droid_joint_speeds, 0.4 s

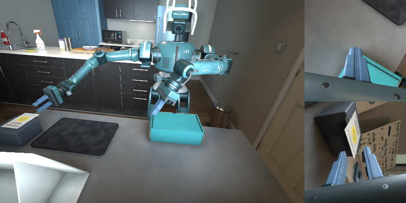R joints 51 83 -81 63 69 19 -65, 532 -701 93, 95 -22 -21, 21 0 98, 30. L joints 93 1 -88 52 101 -64 -21, 603 -103 170, 19 -47 -86, -94 -35 -1, 0. Torso joints 336. Base. Camera 1108 -86 477, -89 -5 -46, -8 99 5

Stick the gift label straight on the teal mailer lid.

[-0.01, -0.34, -0.03, -0.45, -0.07, 0.24, 0.12, 0.73, 0.00, 0.00, 0.00, 0.00, 0.00, 0.00, 0.00, 1.00, 0.000, 0.000, 0.000, 0.000]
